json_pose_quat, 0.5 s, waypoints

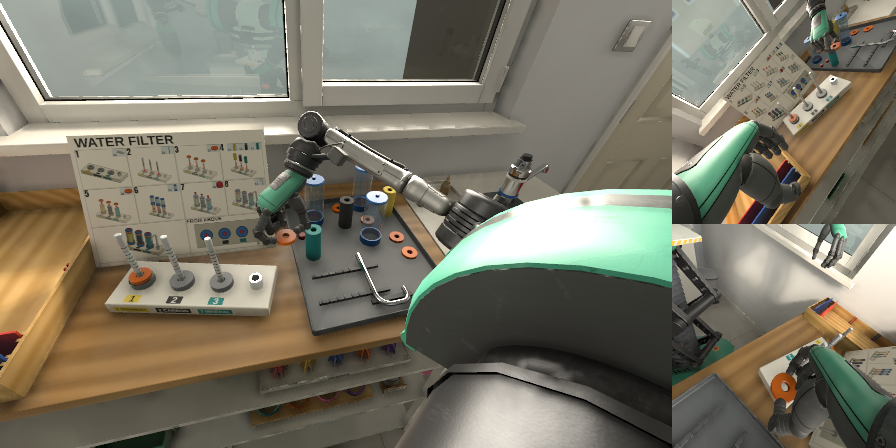R 444 -303 147, -23 4 -97, 21 98 -1, 22, tips 17 21 106, 17 73 108, 6 45 64, -10 42 57, -22 41 52. L 496 154 262, -1 0 -100, -58 81 0, 50, tips 15 -14 124, 21 -79 125, 4 -79 125, -12 -80 122, -27 -82 109. Base. Head -45 37. Camera 93 -62 543, 52 -57 -64, -71 -70 5
{"right": {"position": [0.444, -0.303, 0.147], "rotation": [0.115, -0.104, -0.988, -0.008], "gripper": 0.022, "thumb": [0.017, 0.021, 0.106], "index": [0.017, 0.073, 0.108], "middle": [0.006, 0.045, 0.064], "ring": [-0.010, 0.042, 0.057], "little": [-0.022, 0.041, 0.052]}, "left": {"position": [0.496, 0.154, 0.262], "rotation": [0.005, 0.305, -0.952, 0.000], "gripper": 0.050, "thumb": [0.015, -0.014, 0.124], "index": [0.021, -0.079, 0.125], "middle": [0.004, -0.079, 0.125], "ring": [-0.012, -0.080, 0.122], "little": [-0.027, -0.082, 0.109]}, "base": [0.000, 0.000, 0.000], "head": [-0.792, 0.643]}

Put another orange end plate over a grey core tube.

{"right": {"position": [0.566, -0.154, 0.199], "rotation": [0.107, -0.256, -0.960, -0.028], "gripper": 0.007, "thumb": [0.017, 0.025, 0.105], "index": [0.017, 0.068, 0.107], "ring": [-0.010, 0.043, 0.057], "little": [-0.021, 0.041, 0.052]}, "left": {"rotation": [0.006, 0.305, -0.952, 0.001], "middle": [0.004, -0.080, 0.125]}}
